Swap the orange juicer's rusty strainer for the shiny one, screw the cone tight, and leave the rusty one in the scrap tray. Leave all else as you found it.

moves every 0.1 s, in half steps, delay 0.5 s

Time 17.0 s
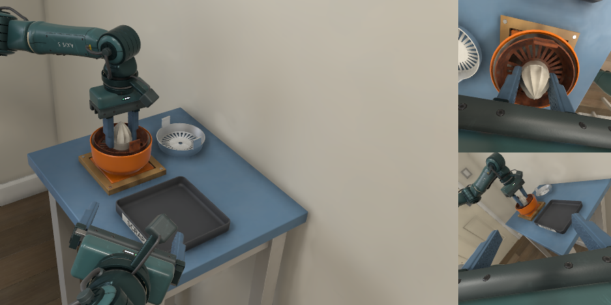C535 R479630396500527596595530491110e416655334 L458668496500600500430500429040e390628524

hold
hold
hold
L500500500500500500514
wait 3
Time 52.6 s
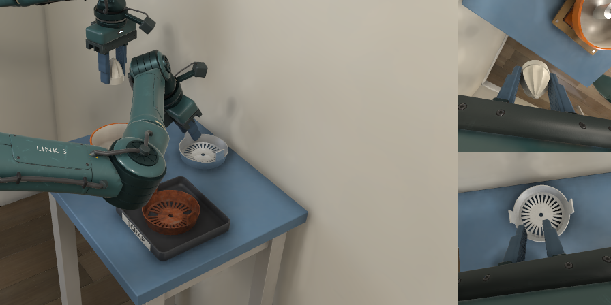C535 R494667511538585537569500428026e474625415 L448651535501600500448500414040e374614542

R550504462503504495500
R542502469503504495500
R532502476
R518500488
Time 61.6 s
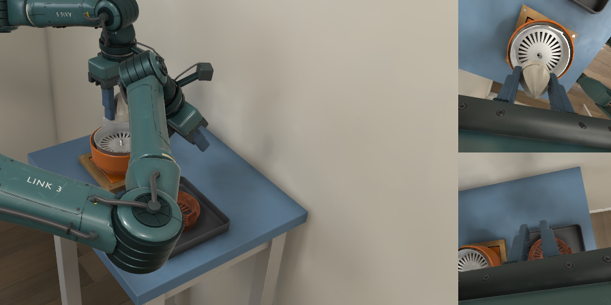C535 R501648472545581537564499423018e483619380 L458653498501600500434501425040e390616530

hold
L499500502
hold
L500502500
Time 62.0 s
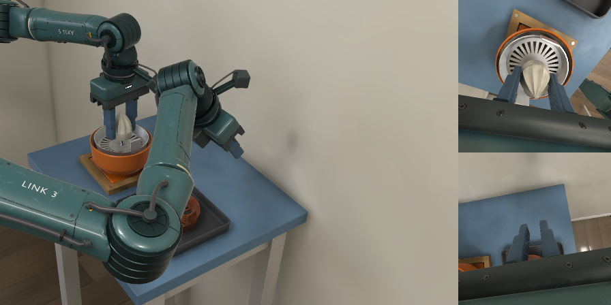C535 R515647469546580538564499423018e483617375 L458662496500600500434500425040e391620527

L500504500501500498500
L500508500
L499510502
L500512500
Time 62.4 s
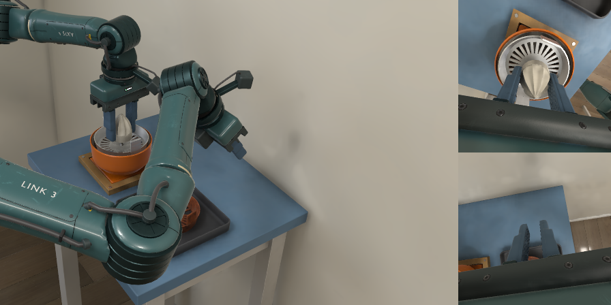C535 R516647468547580538564499423018e483617374 L458663496500600500434500425040e391621527

L500512500
L501510498
L500510500
L500510500
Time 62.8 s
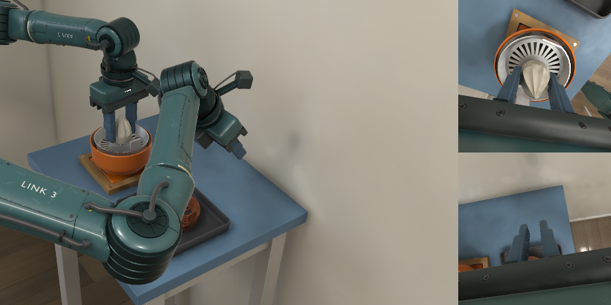C535 R516647468547580538564499423018e483617374 L458664496501600500434501425040e390621528

L500512500
L500500500
hold
hold
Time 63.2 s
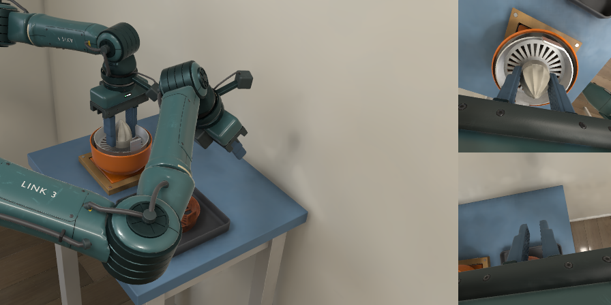C535 R516647468547580538564499423018e483617374 L458666496500600500434501425040e390622527

hold
hold
hold
L500502500500546500500
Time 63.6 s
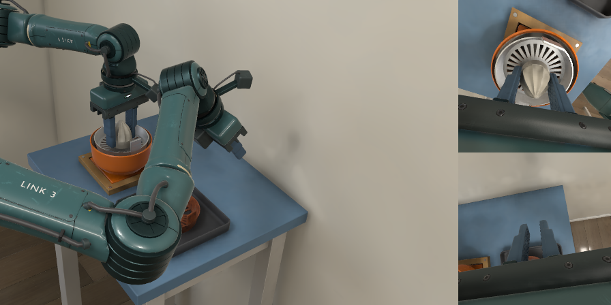C535 R516647468547580538564499423018e483617374 L458667496500600500434500425040e390622527

L500502500500592500500
L500502500500610500500
L500502500500612500500
L500502500500612500500
L498502499500612500500
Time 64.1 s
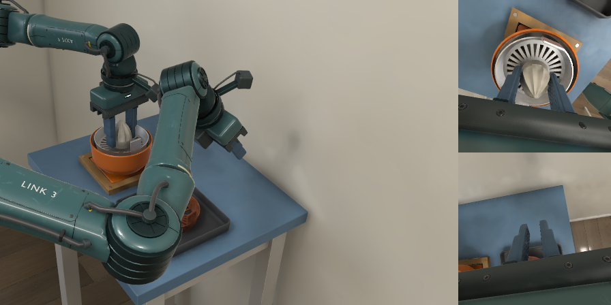C535 R516647468547580538564499423018e483617374 L458667496500600500431500427040e390622527

L498502499500612500500
L498502499500612500500
L497502500500612500500
L497504500500612500500
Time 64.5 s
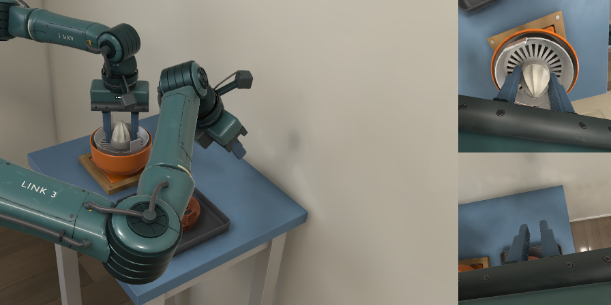C535 R516647468547580538564499423018e483617374 L458667496500600500400500500040e390619529

L496504499500612500500
L494504501500612500500
L494504501500612500500
L496504502500612500500
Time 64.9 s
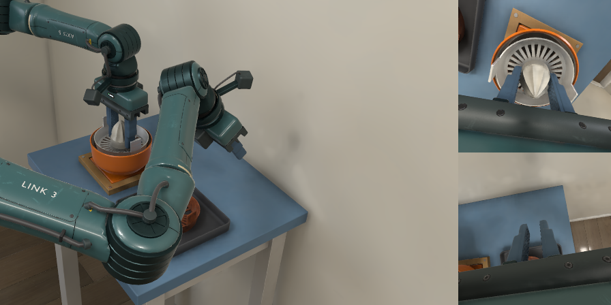C535 R516647468547580538564499423018e483617374 L459667496501600501432500573040e391616529

L496504502500612500500
L495504504500612500500
L495504504500610500500
L495504504500610500500
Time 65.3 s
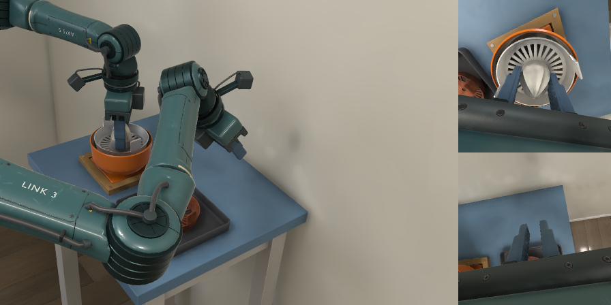C535 R516647468547580538564499423018e483617374 L459667496501600501508499600040e391613530

L497504505500612500500
L497504505500612500500
L497504505500612500500
L498504506500612500500
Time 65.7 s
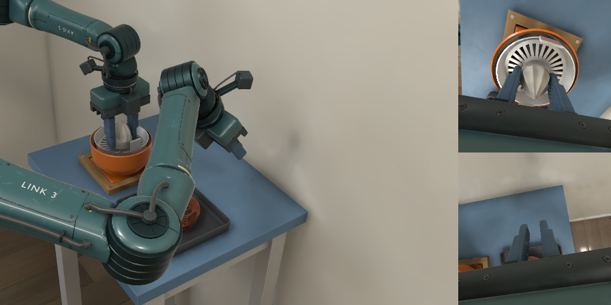C535 R516647468547580538564499423018e483617374 L459667496501600500579499561040e391611530

L499504504500612500500
L499504504500610500500
L499504504500610500500
L499504504500612500500
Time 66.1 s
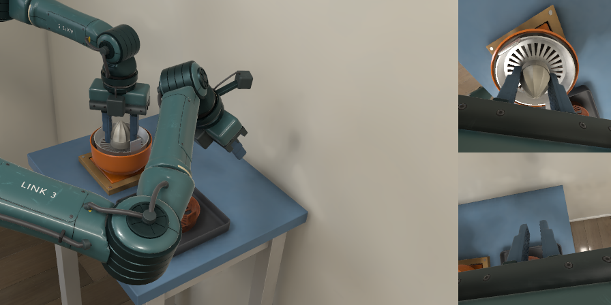C535 R516647468547580538564499423018e483617374 L458667496501600500599499484040e391609531

L499504504500612500500
L500504503500604500500
L500504503500566500500
L500504503500524500500
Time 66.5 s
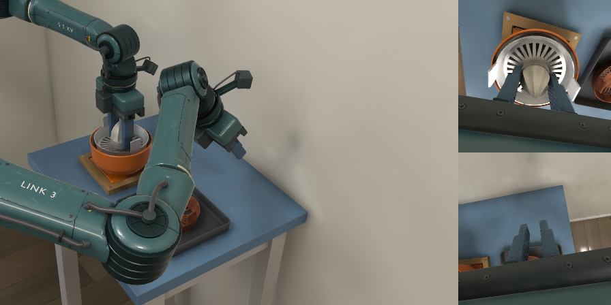C535 R516647468547580538564499423018e483617374 L458667496501600500546500411040e391607531

L500504503500504500500
hold
L500500500
hold
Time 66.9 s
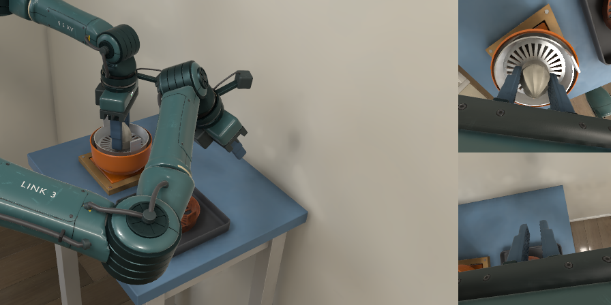C535 R516647468547580538564499423018e483617374 L458667496500600500481501402040e392606531

hold
hold
L500500500500500500513
hold
hold
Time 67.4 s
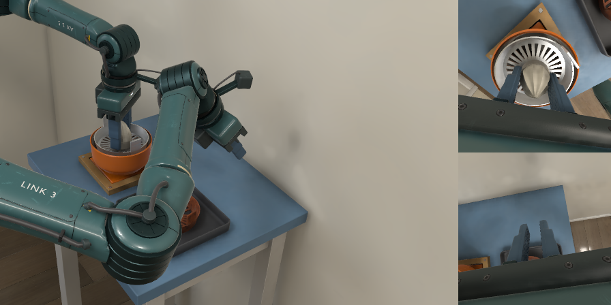C535 R516647468547580538564499423018e483617374 L458667496501600500477501403040e392606531

hold
L500500500500496500500
L502502501500462500500
L502502501500420500500
L500502500500398500500
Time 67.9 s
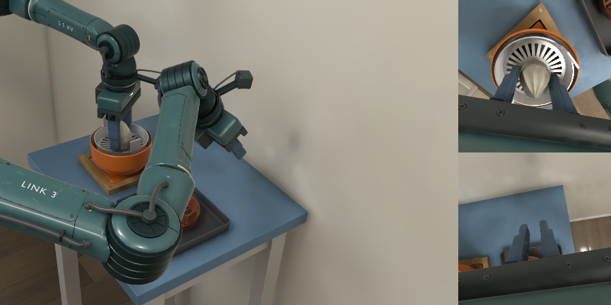C535 R516647468547580538564499423018e483617374 L458667496500600501477501403050e392606531

L500502500500392500500
L499502502500390500500
L500500500500390500500
L500498500500390500500
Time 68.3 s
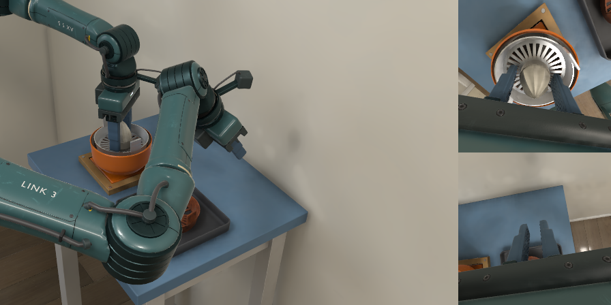C535 R516647468547580538564499423018e483617374 L458667496500600500488501401053e392606531

L500498500500390500500
L500500500500390500500
L500502500500390500500
L500500500500390500500
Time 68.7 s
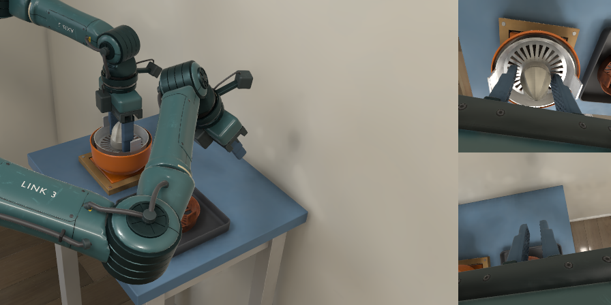C535 R516647468547580538564499423018e483617374 L458667496501600500561500421053e391607531

L500500500500390500500
L500500500500390500500
L500500500500390500500
L500500500500390500500
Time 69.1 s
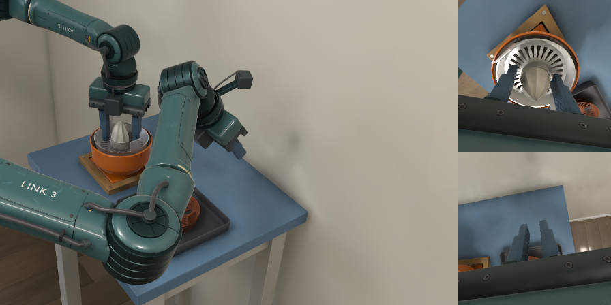C535 R516647468547580538564499423018e483617374 L458667496501600500600499500053e391609531

L500500500500390500500
L500500500500390500500
L500500500500390500500
L500500500500390500500
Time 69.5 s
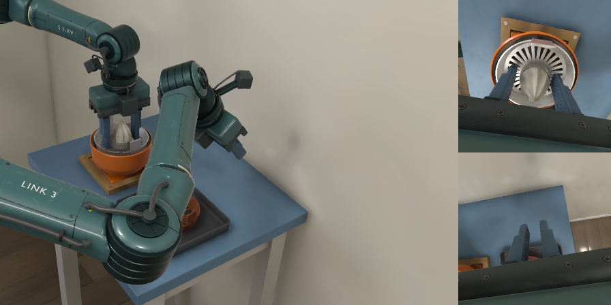C535 R516647468547580538564499423018e483617374 L458667496501600500575499566053e391610531

L500500500500392500500
L501500498499390502500
L501498498500390500500
L500500500502390501500
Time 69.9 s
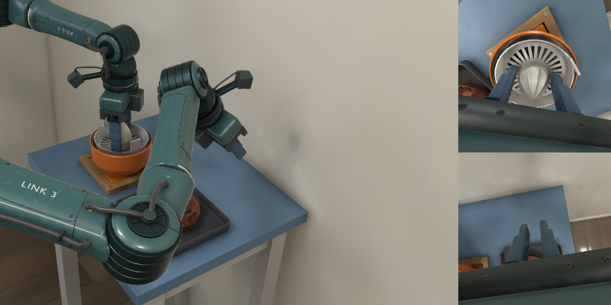C535 R516647468547580538564499423018e483617374 L458667496501600500493500600053e391612531

L500500500500390500500
L500500500500390500500
L499500502500390500500
L500500500500390500500e497522493
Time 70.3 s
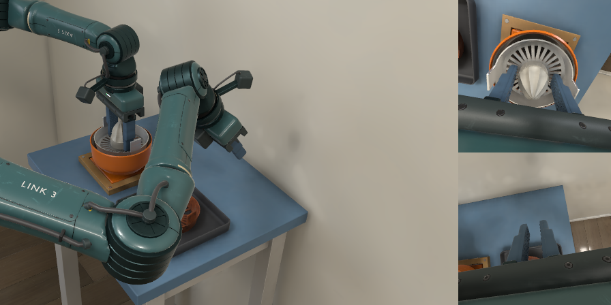C535 R516647468547580538564499423018e483617374 L458667496501600500430501571053e390614530

L500500500500394500500
L500500500499428502500
L500500500500470500500
L500500500500494500500
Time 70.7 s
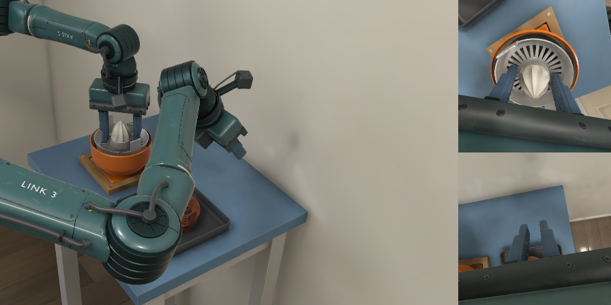C535 R516647468547580538564499423018e483617374 L458667496501600500400501498053e390617529

L500500500500500500460
L500500500500500500460
L500500500500500500460
L500500500500500500490
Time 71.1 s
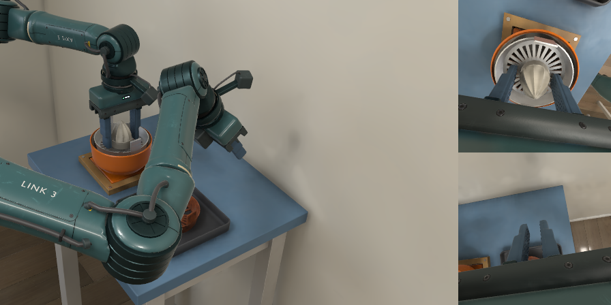C535 R516647468547580538564499423018e483617374 L458667496501600500425501433053e390620528

L500500500500504500490
L500500500500538500490
L500500500500580500500
L500500500500604500500
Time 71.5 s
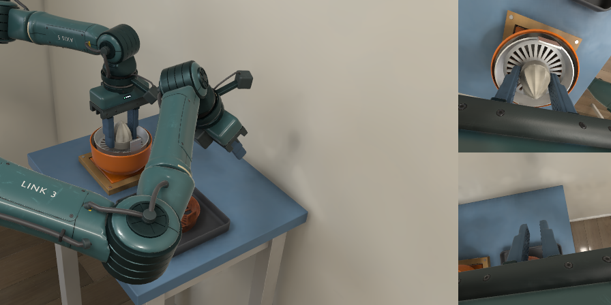C535 R516647468547580538564499423018e483617374 L458667496501600500428501431042e390620528

L500500500500610500500
L500500500500612500500
L498500499500612500500
L498500499500612500500
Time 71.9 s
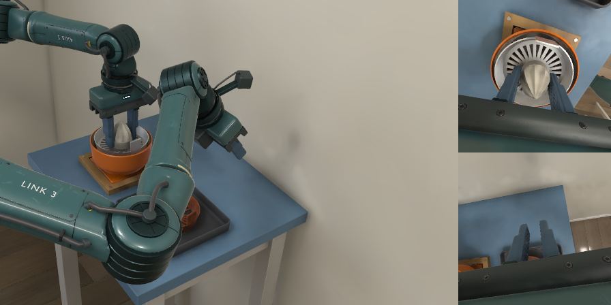C535 R516647468547580538564499423018e483617374 L458667496501600500416501446041e390619529

L497500500500612500500
L497500500500610500500
L497500500500610500500
L497500500500612500500
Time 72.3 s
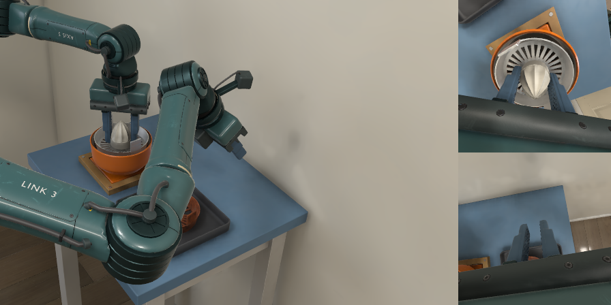C535 R516647468547580538564499423018e483617374 L458667496500600500401500514041e391617529

L496500502500612500500
L496500502500610500500
L496500502500610500500
L496500502500612500500
